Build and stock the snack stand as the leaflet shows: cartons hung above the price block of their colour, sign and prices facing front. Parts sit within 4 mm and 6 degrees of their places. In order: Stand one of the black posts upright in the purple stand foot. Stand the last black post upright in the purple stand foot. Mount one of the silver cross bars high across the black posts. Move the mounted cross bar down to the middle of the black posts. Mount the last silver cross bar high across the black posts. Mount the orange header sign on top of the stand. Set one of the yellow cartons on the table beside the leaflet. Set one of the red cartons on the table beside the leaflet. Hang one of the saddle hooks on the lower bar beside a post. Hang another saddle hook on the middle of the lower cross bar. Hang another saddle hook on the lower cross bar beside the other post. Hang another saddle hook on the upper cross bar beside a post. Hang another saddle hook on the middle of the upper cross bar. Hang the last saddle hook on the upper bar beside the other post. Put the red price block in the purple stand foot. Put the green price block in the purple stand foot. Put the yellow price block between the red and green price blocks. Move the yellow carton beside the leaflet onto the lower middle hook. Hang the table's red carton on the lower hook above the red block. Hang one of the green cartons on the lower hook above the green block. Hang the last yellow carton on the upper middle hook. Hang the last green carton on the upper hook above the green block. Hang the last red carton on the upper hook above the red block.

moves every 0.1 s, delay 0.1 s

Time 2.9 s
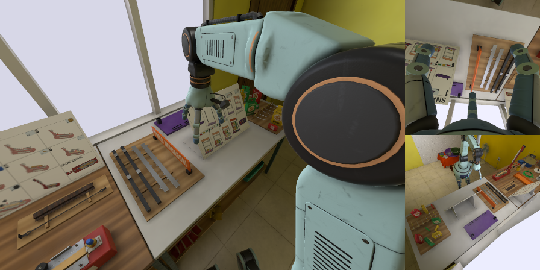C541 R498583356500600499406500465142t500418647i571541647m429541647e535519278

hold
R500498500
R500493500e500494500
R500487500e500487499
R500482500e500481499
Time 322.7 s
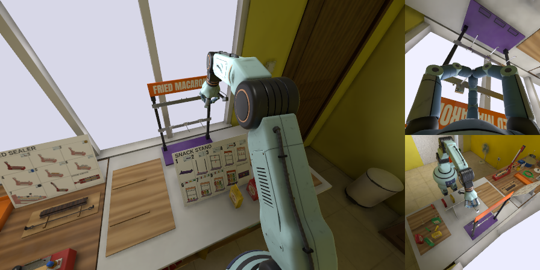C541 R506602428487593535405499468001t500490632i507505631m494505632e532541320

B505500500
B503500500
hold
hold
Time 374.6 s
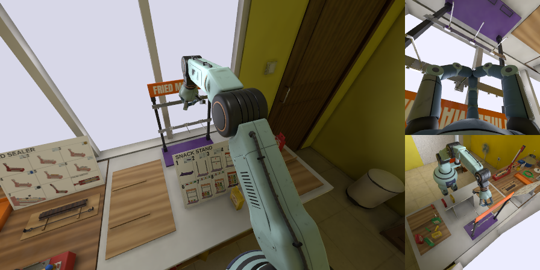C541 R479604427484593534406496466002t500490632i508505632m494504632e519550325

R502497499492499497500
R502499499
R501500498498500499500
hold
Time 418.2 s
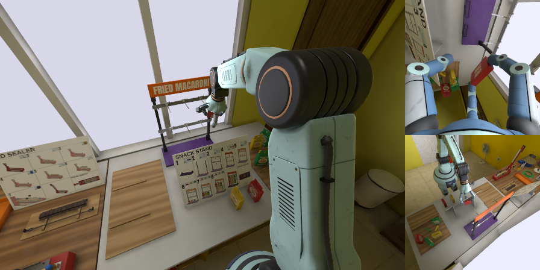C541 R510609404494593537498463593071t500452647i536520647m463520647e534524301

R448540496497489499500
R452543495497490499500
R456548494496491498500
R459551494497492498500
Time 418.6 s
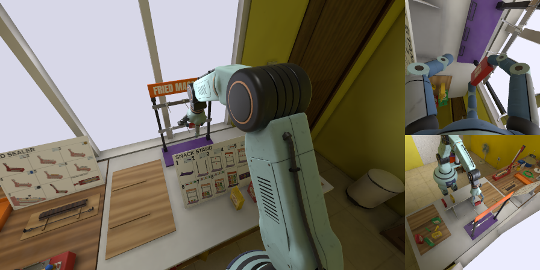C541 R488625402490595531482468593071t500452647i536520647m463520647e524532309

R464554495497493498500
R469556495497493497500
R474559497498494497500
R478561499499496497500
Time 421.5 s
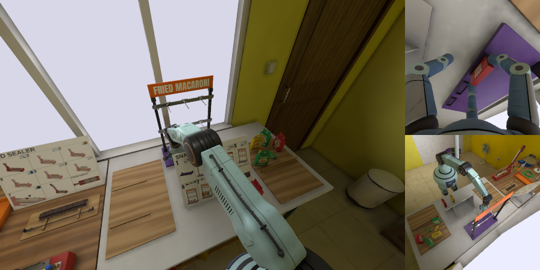C541 R463690403505600506462496592071t500452647i537520647m464520647e499589333

hold
hold
hold
Ri497500500m502500500
Ri499500500m501500500
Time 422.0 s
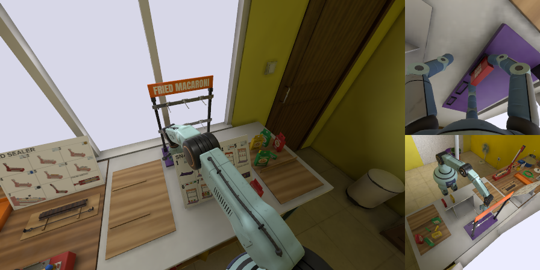C541 R462690403507600506462498592071t500452647i537520647m464520647e498591333

Rt500498500i502501500m498501500
R501500499t500497500i503502500m497502500
Rt500501500
Rt500501500i504502500m496502500
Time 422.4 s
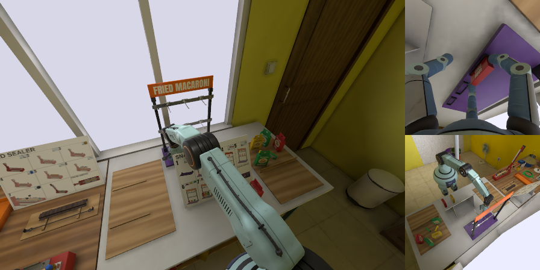C541 R462690403507600506462498592074t500451647i538520647m462521647e499590333

R500497500i503503499m497503499
R499493500
R499485500
R500480501
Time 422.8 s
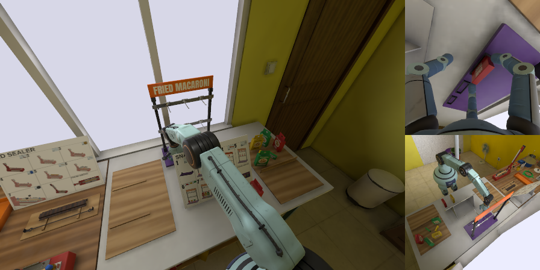C541 R462689403507600506462498592080t500451647i542523647m459523647e499589333

R500482501
R500490500
hold
R500499500
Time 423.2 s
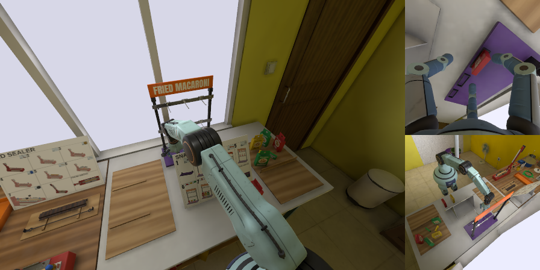C541 R462682404507600506462497592080t500451647i542524646m458524646e499585332

hold
hold
R498492500500499500500
R496482498501497500500
R494463493502492500500
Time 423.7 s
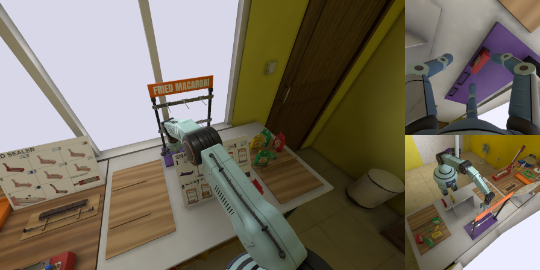C541 R462680403507600506461497592081t500451647i542524646m458524646e499584332

R493448486501488499500
R496439481501485497500
R501439477501482496500
R508439475500481496500
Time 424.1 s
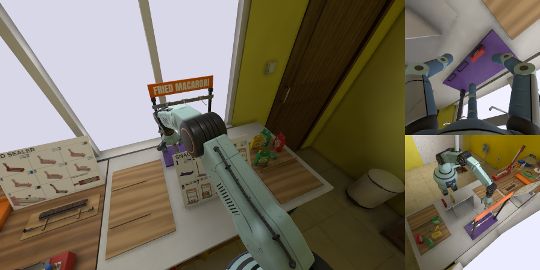C541 R460657397508599510444496582081t500451647i542524646m458524646e500566325

R515440475500480495500
R522441477501479495500
R528444478501479495500
R537449482501479495500
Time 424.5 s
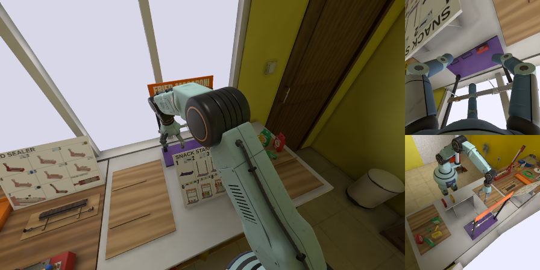C541 R467632387510598515421498561081t500451647i542524646m458524646e506544312

R544453487501479495500
R550459494502479494500
R555465500503480494500
R559471508504481494500
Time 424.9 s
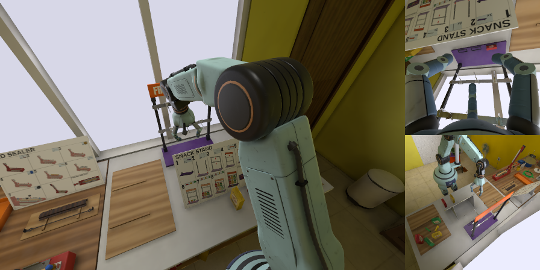C541 R486613383511597522406503534081t500451647i542524646m458524646e520527299

R560477514504482494500
R560484521504484493500
R560489526504486493500
R560494529504488493500
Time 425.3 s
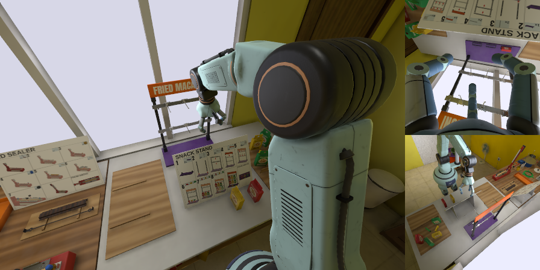C541 R512604390512595530401509509081t500451647i542524646m458524646e532520292

R559498529503489493500
R559502530503490493500
R559504531503491493500
R560508530503492492500
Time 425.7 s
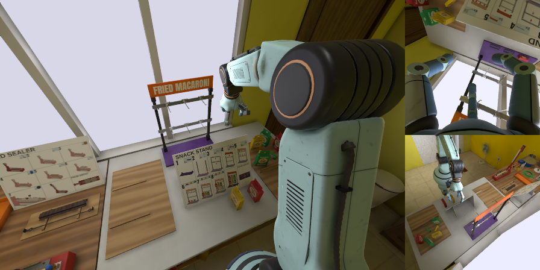C541 R537603402514592537402518493081t500451647i542524646m458524646e538521296

R560511528502493492500
R560515526501493493500
R560518525501493493500
R559521522500493492500
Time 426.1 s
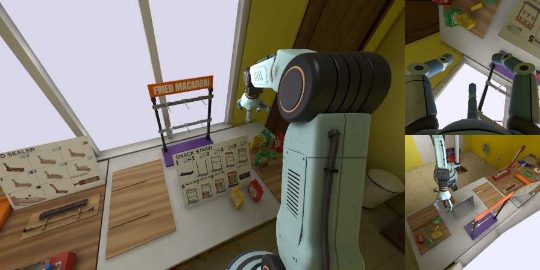C541 R563608414519590540406528481081t500451647i542524646m458524646e546526304

R558524519499492492500
R557528517499492493500
R557533515498492493500
R556538512497492493500
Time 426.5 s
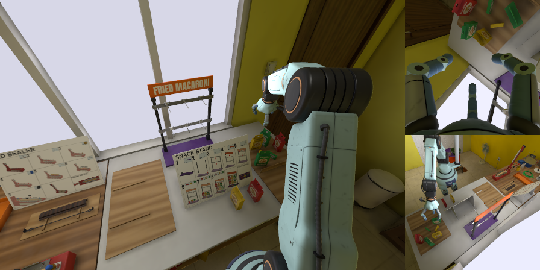C541 R588618422523588541412537470081t500451647i542524646m458524646e555534315

R552542508496492494500
R548546505495491494500
R543551503494490495500
R537555499493489496500
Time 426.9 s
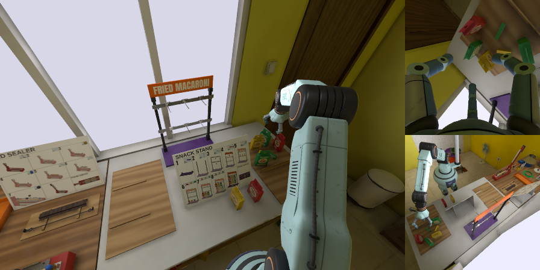C541 R610637425525589537421541455081t500451647i542524646m458524646e566546324

R531560496492489496500
R521562493491490497500
R512562491491490499500
R505556492494493500500
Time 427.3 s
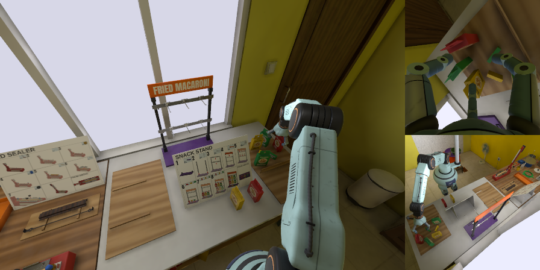C541 R622663422524593529431537438081t500451647i542524646m458524646e575562332

R501547494496496500500
R499532496
R499518498
R500507500
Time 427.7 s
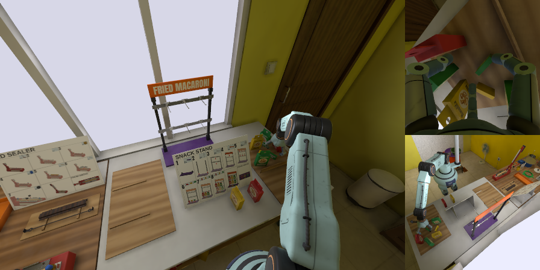C541 R622680420522594525435533432081t500451647i542524646m458524646e578574336

hold
hold
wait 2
R500502500
R500505500500501500500
